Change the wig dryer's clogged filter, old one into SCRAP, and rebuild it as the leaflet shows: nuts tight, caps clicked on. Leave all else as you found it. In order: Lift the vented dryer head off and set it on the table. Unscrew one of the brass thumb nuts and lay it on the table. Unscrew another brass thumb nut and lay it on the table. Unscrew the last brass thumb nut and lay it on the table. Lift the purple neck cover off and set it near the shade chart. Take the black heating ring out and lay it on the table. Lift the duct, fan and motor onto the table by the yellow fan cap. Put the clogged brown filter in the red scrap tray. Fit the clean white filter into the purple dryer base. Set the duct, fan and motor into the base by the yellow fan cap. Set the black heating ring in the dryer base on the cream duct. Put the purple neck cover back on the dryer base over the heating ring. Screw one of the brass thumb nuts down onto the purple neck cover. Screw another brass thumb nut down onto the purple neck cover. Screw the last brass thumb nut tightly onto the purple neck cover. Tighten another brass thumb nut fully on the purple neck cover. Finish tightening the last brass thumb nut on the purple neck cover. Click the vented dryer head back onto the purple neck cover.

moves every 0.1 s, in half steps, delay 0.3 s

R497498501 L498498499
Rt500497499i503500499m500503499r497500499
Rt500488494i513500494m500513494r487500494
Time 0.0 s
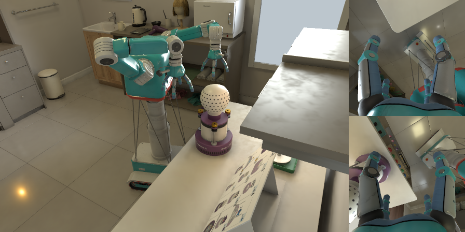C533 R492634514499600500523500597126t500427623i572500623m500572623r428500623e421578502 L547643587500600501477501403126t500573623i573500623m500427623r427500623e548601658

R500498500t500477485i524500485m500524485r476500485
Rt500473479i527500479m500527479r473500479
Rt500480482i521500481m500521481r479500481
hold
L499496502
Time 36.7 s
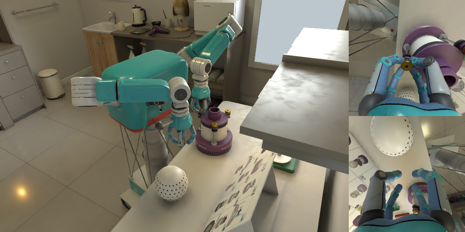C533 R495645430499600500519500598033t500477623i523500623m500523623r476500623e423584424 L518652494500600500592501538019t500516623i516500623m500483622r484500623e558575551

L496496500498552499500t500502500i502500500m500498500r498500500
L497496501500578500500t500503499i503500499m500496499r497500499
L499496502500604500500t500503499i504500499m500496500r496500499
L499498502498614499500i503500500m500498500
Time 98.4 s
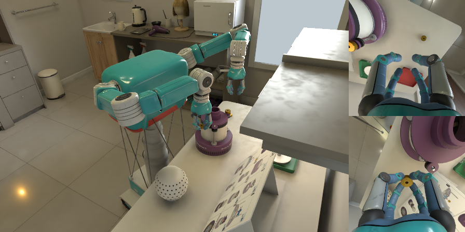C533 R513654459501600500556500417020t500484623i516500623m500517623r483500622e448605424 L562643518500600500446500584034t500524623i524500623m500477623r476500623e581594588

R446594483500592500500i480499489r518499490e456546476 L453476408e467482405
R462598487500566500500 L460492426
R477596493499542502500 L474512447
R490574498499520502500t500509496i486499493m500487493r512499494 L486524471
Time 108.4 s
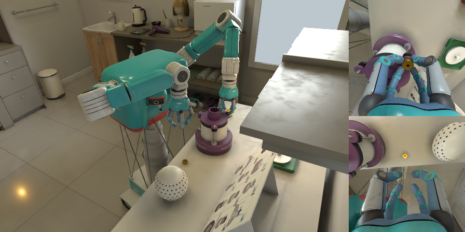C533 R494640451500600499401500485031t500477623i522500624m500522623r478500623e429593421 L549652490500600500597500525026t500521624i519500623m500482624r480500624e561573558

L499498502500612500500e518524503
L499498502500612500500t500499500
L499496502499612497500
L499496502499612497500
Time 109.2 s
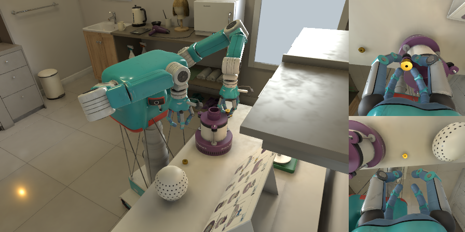C533 R494640451500600499401500485031t500477623i522500624m500522623r478500623e429594421 L549652490499600500515500401032t500522623i522500623m500477623r478500622e569585559

L497498501501614498500
L499498502499612497500
L499496502498612499500e509518499
L499496502500610500500
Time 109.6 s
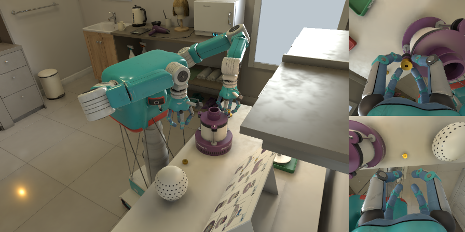C533 R494640451500600499401500485031t500477623i522500624m500522623r478500623e429593421 L548652490500600501436501423032t500522623i522500623m500477623r477500623e572590558

L497498501501612498500
L500498500501614498500
L499498502500612500500e505516498
L497498501500612500500
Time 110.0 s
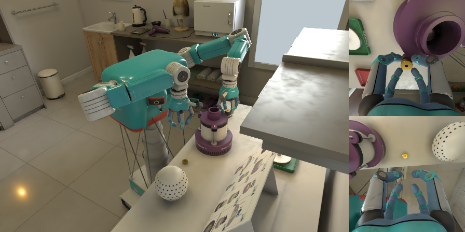C533 R494640451500600499401500485031t500477623i522500624m500522623r478500623e429593421 L549652490500600501400500496031t500522623i522500623m500477623r477500623e574594558

L497498501501612498500
L499498502499612497500
L499498502500606500500e506512502
L497498503500566500500i502500501
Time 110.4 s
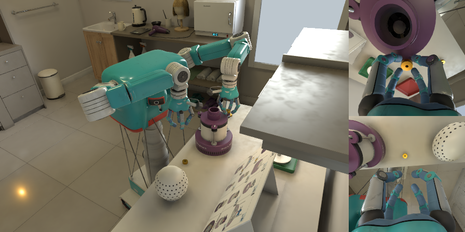C533 R494640451500600499401500485031t500477623i522500624m500522623r478500623e429594421 L549652490501600500430500571031t500522623i522500623m500477623r477500623e575598557

L496496500501524498500
L497496501500504500500
L499498502
Lt500496500i496500500m500505500r505500500
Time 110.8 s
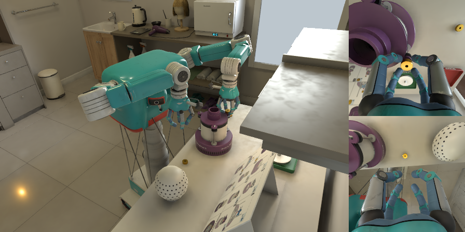C533 R494640451500600499401500485031t500477623i522500624m500522623r478500623e429593421 L549652490501600500483500599031t500522623i522500623m500477623r477500623e576599558

L499498502500498500500t500495500i495500500m500506500
L500498500500496500500t500495500i495500500m500506500r506500500
L500498500500490500500t500495500i495500500m500506500r506500500
L499498502500484500500t500500499i494500500m500501500r501500500
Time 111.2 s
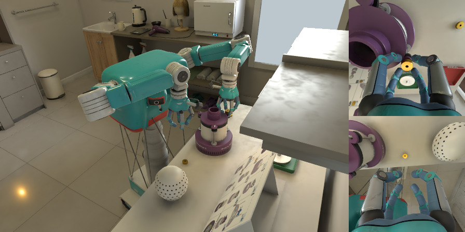C533 R494640451500600499401500485031t500477623i522500624m500522623r478500623e429593421 L549652490500600500484500599028t500520623i521500623m500479624r479500623e576600558

L499498502500472500500t500497498i495500498m500506497r505500497
L499498502500454500500t500491496i488500494m500514493r513500493
L499498502500424500500t500490495i486500492m500517491r516500492
L499496502500400500500t500491496m500515492r514500493
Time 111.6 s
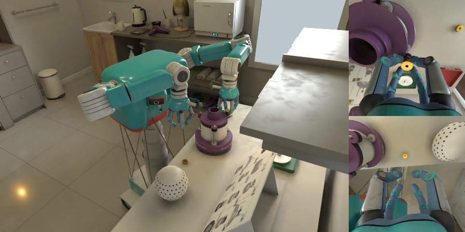C533 R494640451500600499401500485031t500477623i522500624m500522623r478500623e429593421 L549652490500600500474500597023t500518623i518500624m500482624r482500624e576599558

L499496502500388500500e493480502
L499496502500386500500
L499496502500386500500
L499496502499386502500e492478503
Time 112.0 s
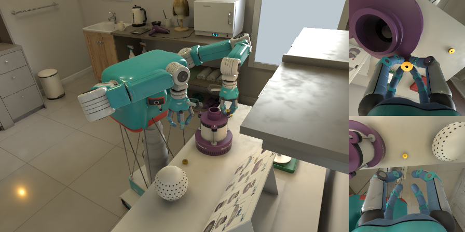C533 R494640451500600499401500485031t500477623i522500624m500522623r478500623e429593421 L549652490501600500424500565019t500516622i516500623m500484623r484500623e575597558

L499496502499386502500t500491496i486500493m500515493r514500493
L497496501500384500500t500490495i485500492m500516492r516500492
L497496501500386500500
L497496501500388500500
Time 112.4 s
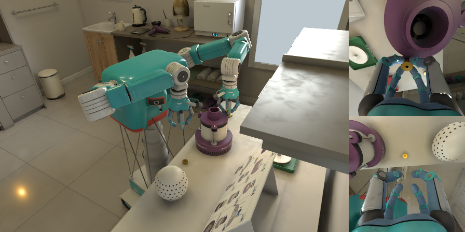C533 R494640451500600499401500485031t500477623i522500624m500522623r478500623e429593421 L549652490500600501401500485019t500516623i516500623m500484623r484500623e573592558

L497494501500388500500e487474501
L497494501499386502500
L497496501499386502500
L497494501500386500500
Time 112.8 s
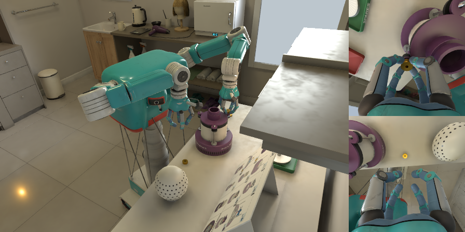C533 R494640451500600499401500485031t500477623i522500624m500522623r478500623e429593421 L549652490500600501446501416019t500516622i516500623m500484623r484500623e571588558

L497494501500386500500e481470499
L497496501499386502500t500489495i484500491m500517491
L497494501499386502500t500488494i482500490m500519490r518500491
L496494500500388500500i481500489m500520489r519500490
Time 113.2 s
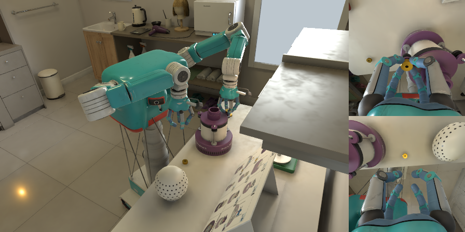C533 R494640451500600499401500485031t500477623i522500624m500522623r478500623e429593421 L549652490499600501528501404019t500516622i516500623m500484623r484500623e568583559

L496494500500388500500e475470497
L496494500499386502500
L496494500499386502500
L496494499501388503500
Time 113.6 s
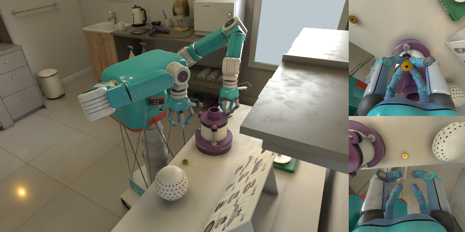C533 R494640451500600499401500485031t500477623i522500624m500522623r478500623e429593421 L549652490500600500591500458019t500516622i516500623m500484623r484500623e564577559

L496494499502386501500
L496494500500394500500e464470492
L496494500500434500500
L496494500500476500500
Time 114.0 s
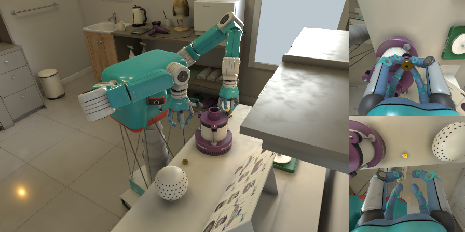C533 R494640451500600499401500485031t500477623i522500624m500522623r478500623e429593421 L549652490499600500592501540019t500516623i516500623m500484623r484500623e559571557

hold
hold
L496494499499506502500t500490496i486500493m500515493r515500493
L496494499499516502500t500497499i495500498m500505498r505500498
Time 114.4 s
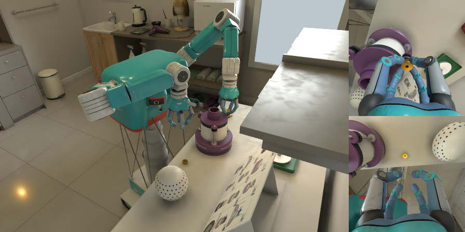C533 R494640451500600499401500485031t500477623i522500624m500522623r478500623e429593421 L549652490501600500568500573019t500516623i516500623m500484623r484500623e555569557

L496496500500534500500t500501500i501500500m500499500r499500500
L497496501498552499500t500502500i502500500m500498500r498500500
L497496501498580499500t500503499i503500499m500497499r497500499
L499498502501604498500t500503499i503500499m500496499r497500499
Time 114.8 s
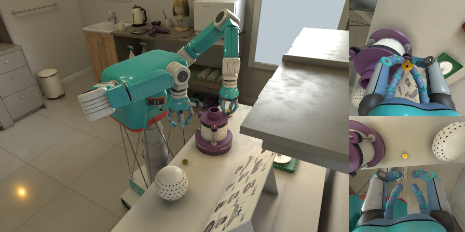C533 R494640451500600499401500485031t500477623i522500624m500522623r478500623e429593421 L549652490500600500573500568021t500517623i517500623m500484623r483500623e556570557

L500498500501614498500i503500500m500497500
L500498500500612500500m500497500r498500500
L499498502500612500500r498500500
L499498502499612497500i501500500m500498500e518522503
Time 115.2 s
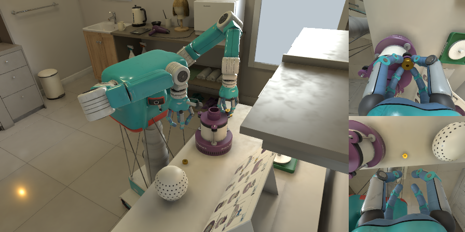C533 R494640451500600499401500485031t500477623i522500624m500522623r478500623e429593421 L549652490500600499599500511028t500521623i520500622m500480623r480500623e562575558

L499498502499614497500i501500500
L499496502501614498500
L499496502500612500500
L497498501500612500500t500501501r499500501
